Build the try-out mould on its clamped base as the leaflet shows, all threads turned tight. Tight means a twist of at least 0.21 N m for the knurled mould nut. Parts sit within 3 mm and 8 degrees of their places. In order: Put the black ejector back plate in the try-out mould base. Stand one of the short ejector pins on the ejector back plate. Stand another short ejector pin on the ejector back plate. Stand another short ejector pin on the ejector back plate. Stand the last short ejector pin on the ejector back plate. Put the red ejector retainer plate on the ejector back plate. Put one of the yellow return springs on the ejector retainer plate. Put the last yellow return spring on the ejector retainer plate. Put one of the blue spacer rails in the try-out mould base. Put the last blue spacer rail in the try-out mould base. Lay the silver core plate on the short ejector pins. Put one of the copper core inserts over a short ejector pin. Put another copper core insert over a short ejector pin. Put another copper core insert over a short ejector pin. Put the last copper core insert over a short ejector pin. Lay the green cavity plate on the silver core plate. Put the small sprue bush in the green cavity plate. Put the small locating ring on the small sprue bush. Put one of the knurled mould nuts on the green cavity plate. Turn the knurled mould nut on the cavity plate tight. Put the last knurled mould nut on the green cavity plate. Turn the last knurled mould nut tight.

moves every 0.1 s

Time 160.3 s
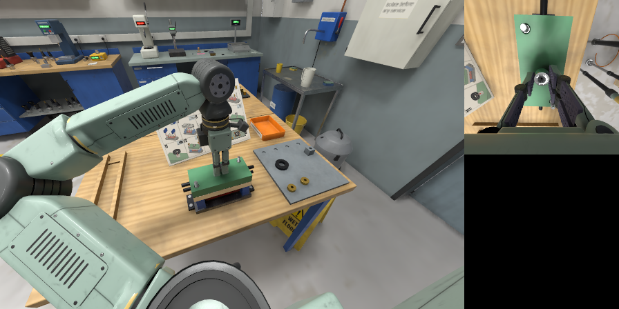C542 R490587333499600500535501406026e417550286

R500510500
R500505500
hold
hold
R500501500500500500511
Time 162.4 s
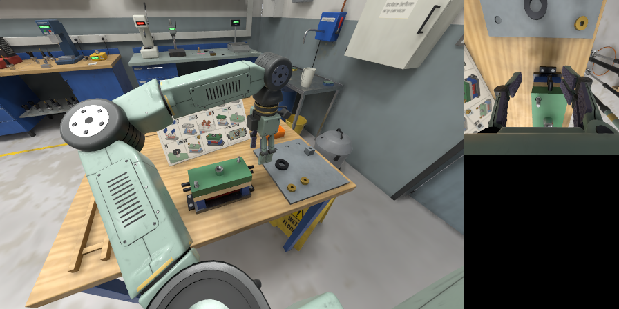C542 R525587352499600500535500406072e442541312

R545524524
R544525524
R542525522
R539526520
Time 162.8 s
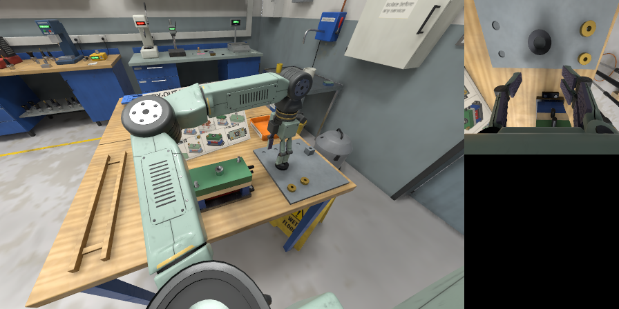C542 R542597361499600500535500406072e459544324

R533525518
R527526515
R518525510
R511520506
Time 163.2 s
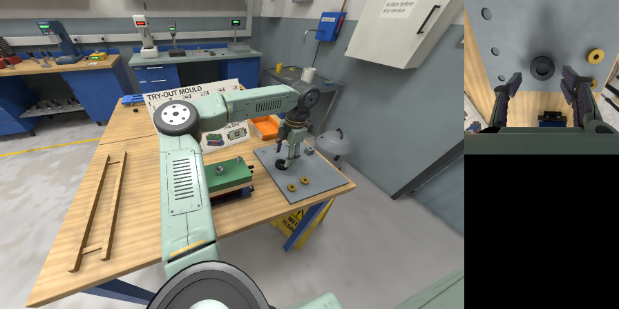C542 R552607367499600500535500406072e469550330

R504510503
R501502501
hold
hold
R499507498
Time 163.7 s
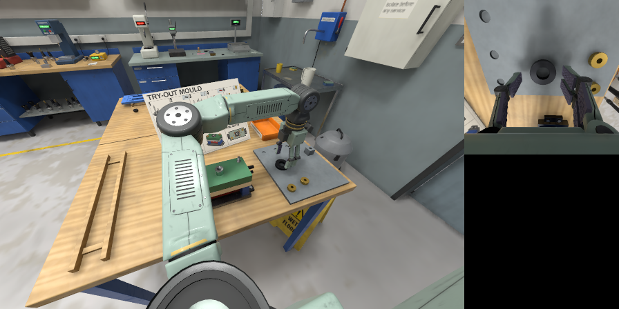C542 R553609367500600500535500406072e470551331

R498513497
R498517497
R499516499500499500476
R500511499
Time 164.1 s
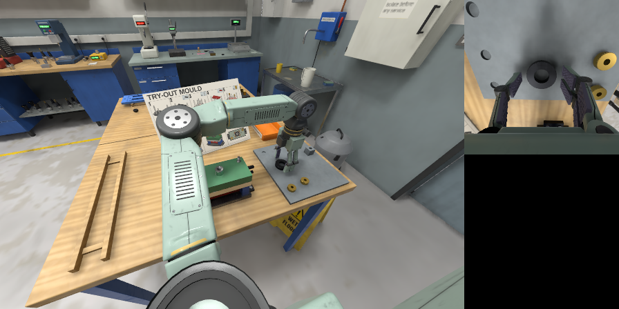C542 R553615366500600500536500407071e469553331

R500504500500500500500
hold
hold
hold
